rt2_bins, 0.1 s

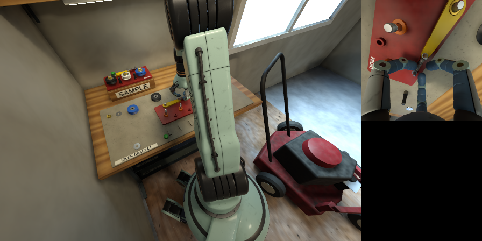R 252 -371 38, 0 0 -100, 80 -60 0, 21, tips 0 -19 133, 16 9 132, -16 9 132. Base. Camera 10 143 574, 27 -54 -80, -90 -44 0

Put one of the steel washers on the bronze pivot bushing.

0 125 125 137 128 128 130 205 128 124 128 131 130 128 125 130 128 128 128 128
